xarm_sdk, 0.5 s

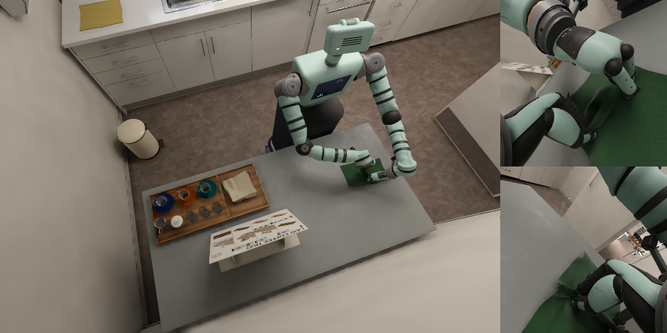R 479 117 854, 0 1 -100, 17 99 2, 0, tips 12 27 105, 17 39 104, 5 41 106. L 566 100 853, 0 -2 -100, 17 99 -2, 0, tips 15 -28 104, 17 -39 104, 6 -37 104. Base. Camera 757 -658 2066, -38 12 -92, 33 94 -2
right.set_servo_cartesian([479.5, 116.7, 853.6, 179.1, 0.0, 170.3])
right.set_gripper_position(0)
right.move_thumb(12.0, 27.4, 104.5)
right.move_index(17.5, 39.0, 104.4)
right.move_middle(4.5, 41.0, 105.9)
left.set_servo_cartesian([566.5, 99.6, 852.9, -179.1, 0.1, 170.3])
left.set_gripper_position(0)
left.move_thumb(14.6, -27.7, 104.5)
left.move_index(17.0, -38.9, 104.3)
left.move_middle(5.8, -37.5, 104.0)
base.move(0.0, 0.0, 0.0)

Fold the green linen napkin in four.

right.set_servo_cartesian([478.6, 116.6, 858.9, 179.1, -0.1, 170.3])
right.move_thumb(15.5, 55.6, 91.8)
right.move_index(15.4, 22.3, 95.2)
right.move_middle(4.2, 30.4, 100.0)
left.set_servo_cartesian([567.0, 100.1, 858.0, -179.1, 0.0, 170.3])
left.move_thumb(15.8, -56.5, 91.7)
left.move_index(15.0, -21.9, 95.3)
left.move_middle(4.9, -30.5, 100.1)
base.move(-0.1, 0.1, 0.0)
